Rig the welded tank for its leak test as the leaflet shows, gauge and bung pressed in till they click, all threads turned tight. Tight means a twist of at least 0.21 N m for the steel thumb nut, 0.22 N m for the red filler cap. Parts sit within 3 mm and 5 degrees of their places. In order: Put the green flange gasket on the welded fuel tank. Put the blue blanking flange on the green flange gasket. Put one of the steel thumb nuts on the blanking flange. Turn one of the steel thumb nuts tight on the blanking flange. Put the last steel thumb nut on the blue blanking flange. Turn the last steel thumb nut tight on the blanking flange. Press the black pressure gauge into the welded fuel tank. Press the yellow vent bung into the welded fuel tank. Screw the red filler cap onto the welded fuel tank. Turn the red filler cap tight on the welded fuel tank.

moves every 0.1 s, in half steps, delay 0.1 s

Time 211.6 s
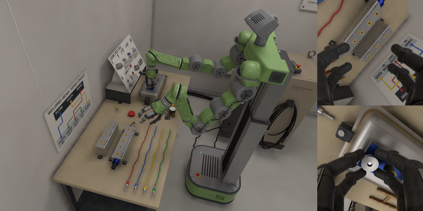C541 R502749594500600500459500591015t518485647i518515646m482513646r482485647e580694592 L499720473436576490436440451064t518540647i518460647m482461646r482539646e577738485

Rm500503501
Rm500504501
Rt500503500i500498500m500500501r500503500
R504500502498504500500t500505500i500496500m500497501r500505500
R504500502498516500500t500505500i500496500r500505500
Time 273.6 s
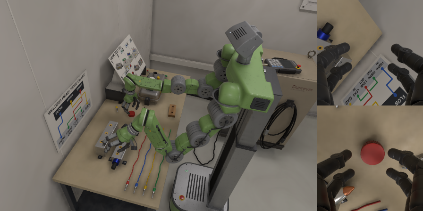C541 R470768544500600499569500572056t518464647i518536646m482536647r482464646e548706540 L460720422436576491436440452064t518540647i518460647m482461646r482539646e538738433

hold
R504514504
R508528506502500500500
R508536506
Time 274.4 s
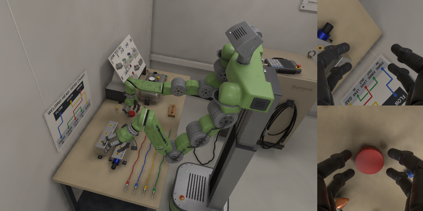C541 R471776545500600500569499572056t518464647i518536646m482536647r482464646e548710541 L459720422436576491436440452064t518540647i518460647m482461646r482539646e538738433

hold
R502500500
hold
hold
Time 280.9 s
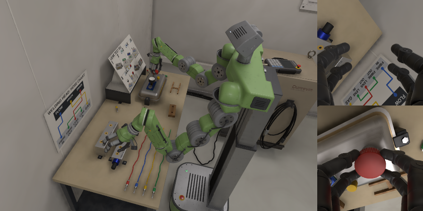C541 R511749643500600500558500582030t518477645i518523645m482523646r482477645e564695587 L460720422436576490436440452064t518540647i518460647m482461646r482539646e538738433

R502508498i501473489m501473489r501527489
Rt499519493i501473489m501473489r501527489
Ri502473489m502473489r502527489
Ri502473489m502473489r502527489
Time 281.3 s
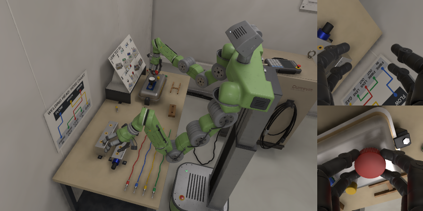C541 R511750643500600500558500582030t518477645i518523645m482523646r482477645e564696587 L460720422436576490436440452064t518540647i518460647m482461646r482539646e538738433

Ri502473489m502473489r502527489
Ri502473489m502473489r502527489
Rt499518493i502473489m502473489r502527489
R502502498i502473489m502473489r502527489
R502504498i502473489m502473489r502527489
R504504498t500519493i502473489m502473488r502527489
R504502498500526500500i502473489m502472488r502527489
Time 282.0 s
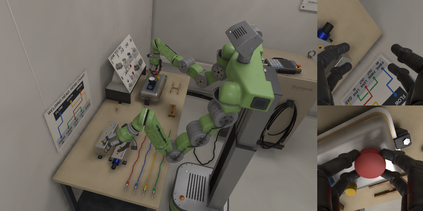C541 R511751643500600500558500582030t518477645i518523645m482523646r482477645e564696587 L460720422436576490436440452064t518540647i518460647m482461646r482539646e538738433

R502502498500574500500i502473489m502472489r502527489
R502502498500610500500i502473489m502473489r502528489
R502502498500622500500i502473489m502473489r502527489
R502502498500626500500i502473489m502473489r502527489
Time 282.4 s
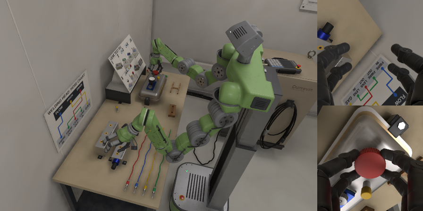C541 R511751643500600500592500539030t519477645i518523645m482523645r482477645e564698588 L460720422436576490436440452064t518540647i518460647m482461646r482539646e538738433

R502500498500626500500i502473489m502473489r502527489
R502500498500626500500i502473489m502473489r502527489
R502500498500624500500i502473489m502473489r502527489
R502500498500624500500i502473489m502473489r502527489
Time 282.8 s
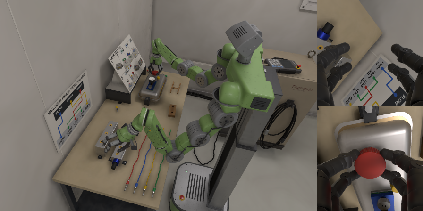C541 R511751643500600500588500452030t519477645i518523645m482523645r482477645e564703588 L460720422436576490436440452064t518540647i518460647m482461646r482539646e538738433

R502500498500624500500i502473489m502473489r502527489
R502500498500624500500t499518493i502473489m502473489r502527489
R502500500500626500500i502473489m502473489r502527489
R502500500500626500500i502473489m502473489r502527489
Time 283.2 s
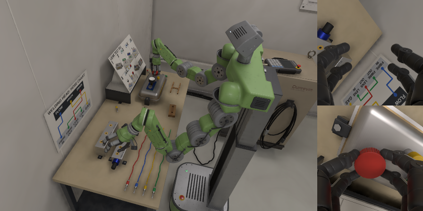C541 R511751643500600500518500402030t519477645i518523645m482523645r482477645e563706589 L460720422436576490436440452064t518540647i518460647m482461646r482539646e538738433

R502500498500624500500i502473489m502473489r502527489
R502500498500624500500t499519493i502473489m502473489r502528489
R504500500500624500500i502473489m502473489r502528489
R504498500500624500500i502473489m502472489r502528489
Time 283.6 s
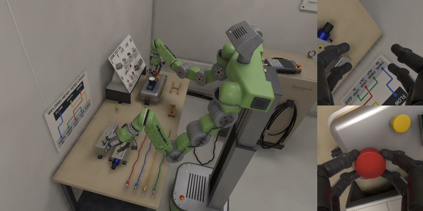C541 R511751644500600500434500424030t518477645i518523645m482523645r482477645e563709589 L460720422436576490436440452064t518540647i518460647m482461646r482539646e538738433

R504498498500624500500i502473489m502472489r502527489
R502498498500626500500i502473489m502472489r502527489
R502498498500626500500i502473489m502473488r502527489
R504498498500624500500i502473489m502473489r502527489
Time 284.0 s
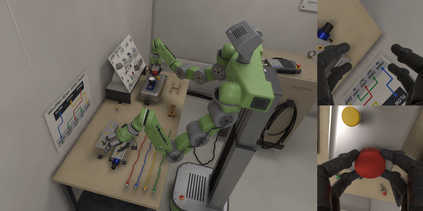C541 R511752643500600500400500504030t518477646i518523645m482523646r482477645e562711590 L460720422436576490436440452064t518540647i518460647m482461646r482539646e538738433

R502498498500624500500t500518493i502473489m502473489r502527489
R502498498500624500500i502474489m502473489r502526489
R504498498500624500500i502474489m502473489r502526489
R504498498500624500500i502474489m502473489r502527489
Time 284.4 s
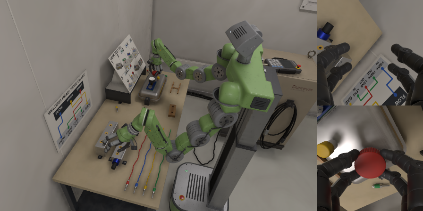C541 R511752644500600500440500580030t519477645i518523645m482523646r482477645e562712590 L460720422436576490436440452064t518540647i518460647m482461646r482539646e538738433

R502498498502626500500i502473489m502473489r502527489
R502498498502598500500i502474489m502473489r502527489
R502496498500550500500t499518493i502474489m502473489r502527489
Ri502474489m502473489r502527489
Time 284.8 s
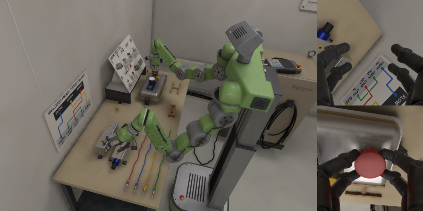C541 R511752643500600500512500599030t519477645i518523645m482523646r482477645e562713590 L460720422436576490436440452064t518540647i518460647m482461646r482539646e538738433

Ri503474489m503473489r503527489
Ri503474489m503473489r503527489
Rt500509497i501486496m501486496r501514496
R504496498500498500500t501500500i500499500m500499500r500501500
R504496498500496500500t500499500i500501500m500501500r500499500
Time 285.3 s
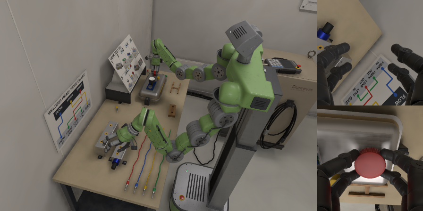C541 R511752644500600500514500599031t519476646i518523646m482523646r482476646e562713590 L460720422436576490436440452064t518540647i518460647m482461646r482539646e538738433

R502498498500494500500t500499500i500501500m500501500r500499500
R502498498500494500500t499499500i500502500m500502500r500499500
R502498498500494502500t499498500i500502500m500503500r500498500
R502498498500470502500i500502500
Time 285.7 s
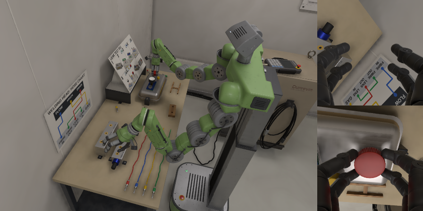C541 R511752644500600500510500600036t519474646i518526646m482525646r482474646e562712590 L460720422436576490436440452064t518540647i518460647m482461646r482539646e538738433

R504498498500426500500t500498499
R504498498500392500500
R502498496500380500500t501500500
R502498496500380500500
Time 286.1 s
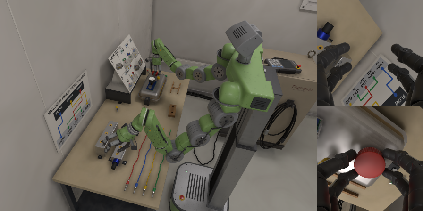C541 R511752644500600500446500584039t519472645i518527646m482528646r482472646e562712590 L460720422436576490436440452064t518540647i518460647m482461646r482539646e538738433

R502498498500380500500t500500501i500501500m500501500r500499500
R504498498500380500500t500499500i500502500m500502500
R502496498500378500500t499498500r500498500
R502498496500378500500
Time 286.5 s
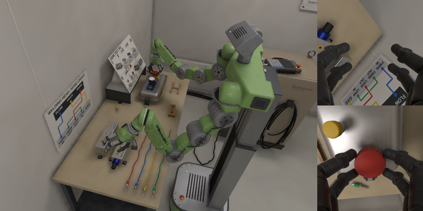C541 R511752644500600500403500524041t519472646i518528646m482529646r482472646e562711590 L460720422436576490436440452064t518540647i518460647m482461646r482539646e538738433

R502498498500380500500t500499501i500501501
R504498498500380500500
R502496498500380500500
R502496498500380500500
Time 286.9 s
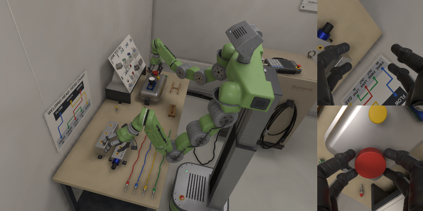C541 R511752644500600500419500441044t519470647i518530647m482529646r482470646e563710590 L460720422436576490436440452064t518540647i518460647m482461646r482539646e538738433

R502498498500380500500
R502498498500380502500
R502498498500380500500
R502498498500380500500
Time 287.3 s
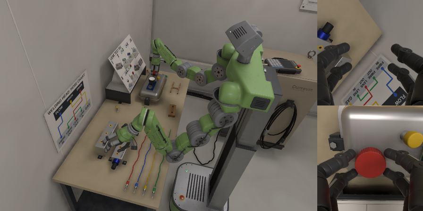C541 R511752644500600500492500400044t519470647i518530647m482529646r482470646e563707589 L460720422436576490436440452064t518540647i518460647m482461646r482539646e538738433

R502496498500380500500
R504498496500378500500
R504498496500380500500
R502498498500380502500
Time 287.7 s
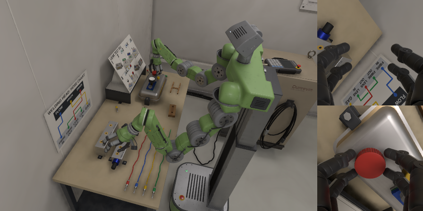C541 R512752643501600500571499430044t519470647i518530647m482529646r482470646e563704589 L460720422436576490436440452064t518540647i518460647m482461646r482539646e538738433

R502498500500380502500
R502498498500378500500
R502498498500380500500
R502498498500380502500
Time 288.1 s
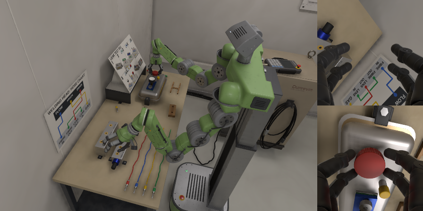C541 R511752644501600500600499509044t519470647i518530647m482529646r482470646e564701588 L460720422436576490436440452064t518540647i518460647m482461646r482539646e538738433

R502498498500380502500
R502496498502380500500
R502498498502380500500
R502498498500406500500
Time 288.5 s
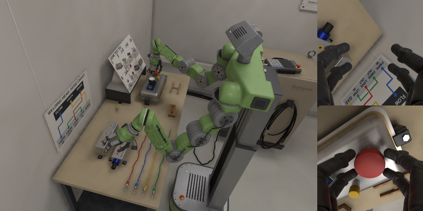C541 R511752644500600501558499582044t519470647i518530647m482529646r482470646e564697587 L460720422436576490436440452064t518540647i518460647m482461646r482539646e538738433

R502498498500452500500
hold
hold
R502498498500504500500t500503500i500497500m500498501r500502501
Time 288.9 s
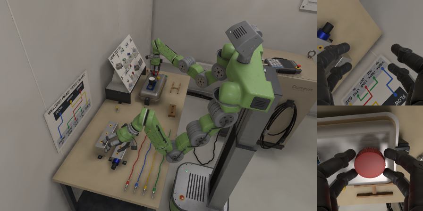C541 R511752644500600500529500596044t519470647i518530647m482529646r482470646e565695587 L460720422436576490436440452064t518540647i518460647m482461646r482539646e538738433

R502498498500506500500t500505500i500494500m500496501r500504501
R502496498500508500500t500505500m500495500r500504500
R502496498500516500500t500505500i500495500m500494500r500506500
R502498498500550500500t500505499i500493498m500493498r500507498
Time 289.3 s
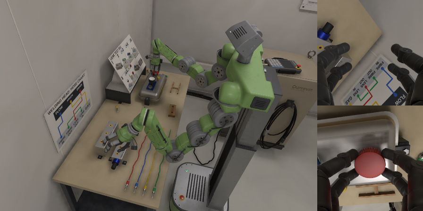C541 R511752644500600500535500594035t519475647i518525647m482526647r482474647e564695587 L460720422436576490436440452064t518540647i518460647m482461646r482539646e538738433

R502498498500586500500t500511496i500484494m500484495r500516495
R502498498500604500500t500514495i500478492m500479493r500521493
R502498498500608500500t500514495m500480493r500520493
R502496498500610500500i500479492m500479492r500520493
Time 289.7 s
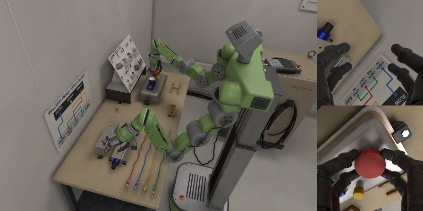C541 R511752644500600500586500550031t519477646i518523646m482523646r482476646e564699588 L460720422436576490436440452064t518540647i518460647m482461646r482539646e538738433

R502496498502608500500t499515495i500478492m500479492r500521492
R502496498502608500500t499514495i500479493m500480493r500520493
R502496498502610500500t499513495i500480493m500481493
R502496498500610500500
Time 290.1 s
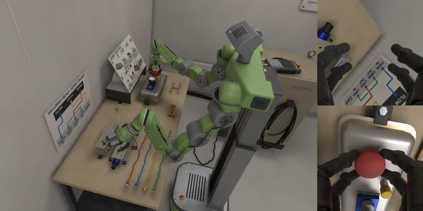C541 R511752644500600500599500485031t519477646i518523646m482523646r482476646e564702588 L460720422436576490436440452064t518540647i518460647m482461646r482539646e538738433

R502496498500610500500i500481493r500518493
R502496498500608500500
R502496498500608500500i500479492r500519493
R502496498502610500500t500514495m500479492r500520493
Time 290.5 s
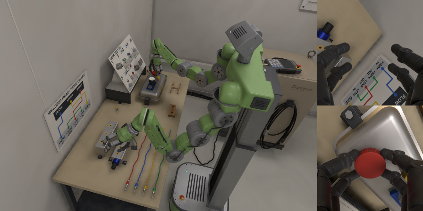C541 R511752644500600500559499419031t519477646i518523646m482523646r482476646e563705589 L460720422436576490436440452064t518540647i518460647m482461646r482539646e538738433

R502496498502610500500
R502496498500608500500t500515495i500478492m500478492r500521493
R502496500500608500500
R502496500500610500500
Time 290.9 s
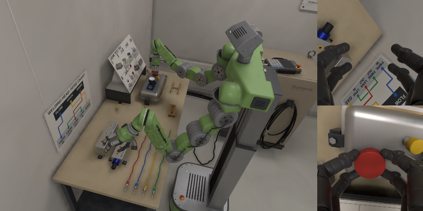C541 R511752643500600500485500401030t519477646i518523646m482523646r482476646e563708589 L460720422436576490436440452064t518540647i518460647m482461646r482539646e538738433

R502496498500610500500
R502496500500608500500t499514495i500479492m500480492r500520493
R502496500500608500500
R502496498500610500500
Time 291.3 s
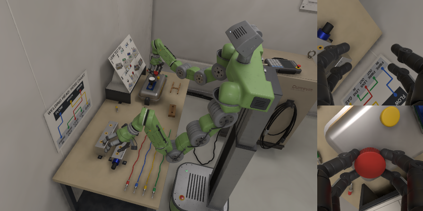C541 R511752644500600499420500441030t519477646i518523646m482523646r482476646e563710589 L460720422436576490436440452064t518540647i518460647m482461646r482539646e538738433

R502496500500610500500
R502496500500608500500
R502496498500608500500
R502496498502608500500
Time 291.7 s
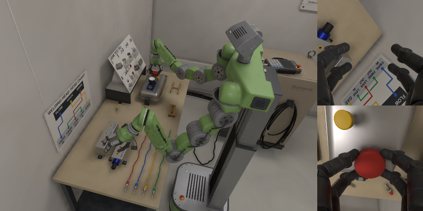C541 R511752643500600499401500515030t519477646i518523646m482523646r482476646e562711590 L460720422436576490436440452064t518540647i518460647m482461646r482539646e538738433

R502496500500610500500
R502496498500610500500
R502496498500610500500
R502496498500610500500t499515495i500478492m500479493r500522493
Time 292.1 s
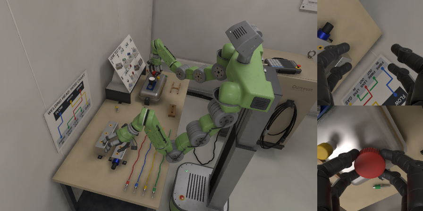C541 R511753644500600500441500581030t519477646i518523646m482523646r482476646e562712590 L460720422436576490436440452064t518540647i518460647m482461646r482539646e538738433

R502496498500604500500
R502496498502582500500
R502496498502556500500
R502496498500528500500
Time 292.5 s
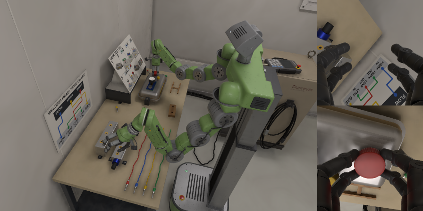C541 R511753644500600500503500600030t519477646i518523646m482523646r482476646e562713590 L460720422436576490436440452064t518540647i518460647m482461646r482539646e538738433

Rt500512496i500483494m500484494r500517494
Rt500510497i500486496m500486496r500515496
Rt500512496i500484495m500484495r500517495
Rt500509497i500487496m500487496r500514496
R502496498502498502500t500503499i500495499m500495499r500505499
R502496498502496502500t500499500i500501500m500501500r500499500
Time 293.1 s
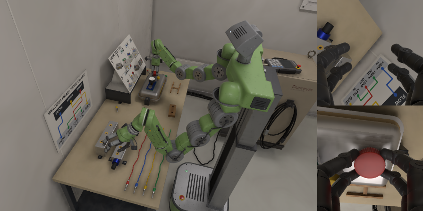C541 R511753644500600500510500599031t519476646i518523646m482523646r482476646e562712590 L460720422436576490436440452064t518540647i518460647m482461646r482539646e538738433

R502496498500494500500t500499500r500499500
R502496498500494500500t500499500i500502500m500502500r500499500
R502498498500494500500t500498500i500502500m500502500r500499500
R502498498500488500500t500496500i500503500m500504500r500497500
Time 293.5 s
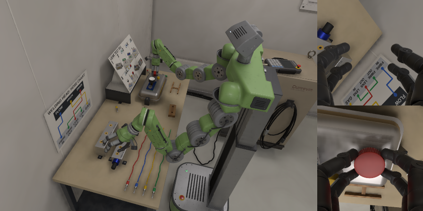C541 R511752644500600500507500600035t519474646i518525647m482525646r482473647e562713590 L460720422436576490436440452064t518540647i518460647m482461646r482539646e538738433

R504498498500452500500
R504498496500410500500t500499500
R504498496500388500500i500502500
R502498498500386500500t499500500m500501500
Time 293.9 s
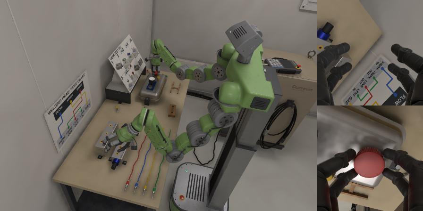C541 R511753644500600500473500596041t519471646i518528647m482529646r482470647e562713590 L460720422436576490436440452064t518540647i518460647m482461646r482539646e538738433

R502498498500386500500
R502498498500386500500i500501500
R502496498500384500500t500499500
R504498498500392500500
